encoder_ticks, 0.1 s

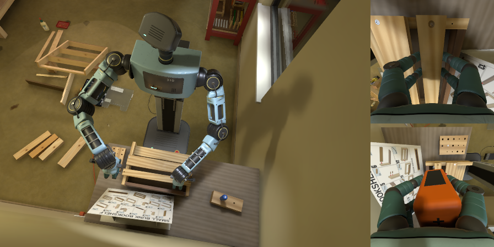R joints 70 31 -64 84 -110 105 46, 535 -170 344, -1 -5 -100, -100 0 1, 35, tips 19 -21 128, 19 30 130, -19 -2 121, -19 -12 127. L joints 39 23 -55 71 44 -84 -144, 504 160 110, -1 1 -100, 100 0 -1, 30, tips 19 22 130, 19 -25 130, -19 -24 130, -19 22 130. Torso joints 891. Base. Camera 715 126 1441, -41 1 -91, -15 99 8
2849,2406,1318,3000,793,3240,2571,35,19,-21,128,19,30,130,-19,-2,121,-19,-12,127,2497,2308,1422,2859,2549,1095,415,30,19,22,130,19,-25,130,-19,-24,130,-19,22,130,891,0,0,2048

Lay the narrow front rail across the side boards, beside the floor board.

2852,2376,1306,2956,776,3220,2559,19,18,16,106,19,-30,84,-19,-27,98,-19,29,89,2495,2311,1425,2864,2552,1095,414,16,19,-17,108,18,31,78,-20,30,77,-20,-31,83,891,0,0,2048
